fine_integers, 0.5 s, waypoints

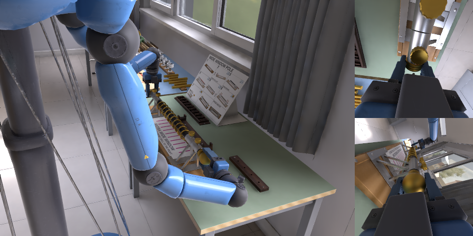R 456 -74 112, 10 99 0, 16 -2 99, 51. L 519 570 109, -1 0 -100, -100 10 1, 38. Base. Camera -113 -860 781, 43 77 -46, 88 -47 4
45629,-7372,11197,-2896,-21687,-21951,5132,51904,56968,10936,21033,-23215,-62,3756,0,0,0

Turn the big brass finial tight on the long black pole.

45621,-7430,11247,-2938,-21676,-21921,6856,51870,56922,11040,21123,-23315,19,5958,16,36,0
